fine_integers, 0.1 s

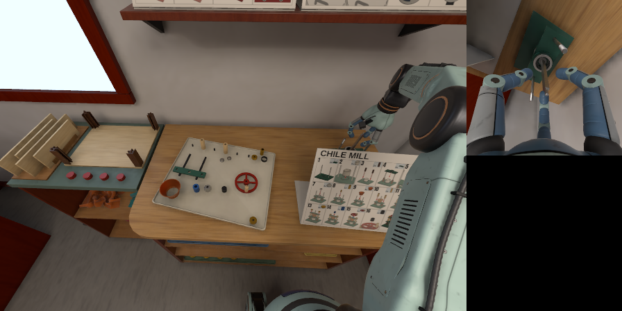R 591 -264 180, 8 0 -100, 100 4 8, 44, tips 0 -30 146, 26 15 146, -26 15 146. Base. Camera 47 214 701, 63 3 -77, 5 -100 0
59134,-26424,18016,21378,22269,817,4420,0,-2997,14645,2623,1501,14628,-2611,1499,14634,0,0,0

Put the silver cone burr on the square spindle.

58987,-25629,22315,21388,22286,805,4415,0,-3007,14644,2671,1506,14667,-2644,1515,14643,0,10,0
